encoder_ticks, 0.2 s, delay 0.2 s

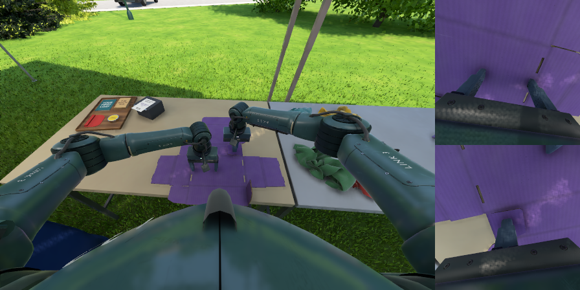R joints 74 12 -97 59 -98 74 -131, 548 -76 21, 0 -1 -100, 2 100 -1, 0. L joints 64 22 -88 89 -114 82 -113, 443 61 15, 0 0 -100, 1 100 0, 88. Torso joints 405. Base. Head 1 49. Camera 105 1 550, 66 1 -75, 1 -100 0
2893,2188,950,2716,930,2893,562,0,2775,2301,1051,3056,750,2982,762,88,405,0,0,2048,2055,2602

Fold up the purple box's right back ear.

2917,2265,943,2890,917,2912,653,0,2767,2298,1045,3044,745,2970,749,88,404,0,0,2048,2056,2602
